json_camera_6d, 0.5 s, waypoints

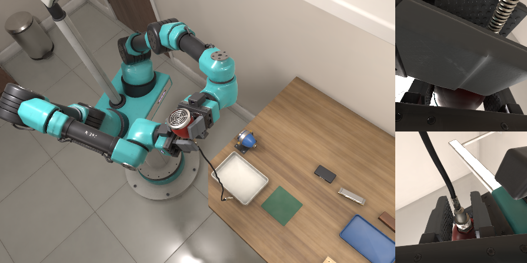R -9 22 908, 81 7 -59, 36 -84 40, 27. L -40 -11 857, -58 57 -58, 80 27 -54, 60. Camera 1396, -16 -46 -87
{"right": {"position": [-0.009, 0.022, 0.908], "rotation": [0.465, 0.538, 0.703, 0.364, -0.840, 0.402], "gripper": 0.027}, "left": {"position": [-0.040, -0.011, 0.857], "rotation": [0.152, 0.775, 0.614, 0.798, 0.270, -0.539], "gripper": 0.060}}

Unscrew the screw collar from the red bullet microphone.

{"right": {"position": [-0.008, 0.021, 0.909], "rotation": [0.477, 0.519, 0.709, 0.233, -0.853, 0.467], "gripper": 0.024}, "left": {"position": [-0.040, -0.012, 0.855], "rotation": [0.156, 0.776, 0.611, 0.797, 0.266, -0.542], "gripper": 0.050}}
